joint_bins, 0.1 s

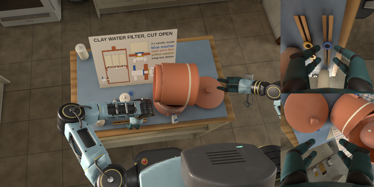R joints -25 54 21 123 87 -62 -84, 433 -280 1020, 47 57 -67, -24 82 53, 58, tips 19 -37 131, 19 37 131, -19 37 131, -19 -37 131. L joints 75 37 -114 115 62 -85 86, 340 178 863, 0 31 -95, -100 0 0, 33, tips 18 24 131, 19 -25 131, -19 -24 131, -19 24 131. Torso joints 790. Base. Camera 116 150 1941, 32 -3 -95, -11 -99 0

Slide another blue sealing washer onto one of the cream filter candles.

128 128 128 128 128 128 128 134 128 128 128 128 128 128 128 128 128 128 128 128 128 128 128 128 128 128 128 75 128 128 128 128 128 128 128 128 128 128 128 128 128 128 128 128
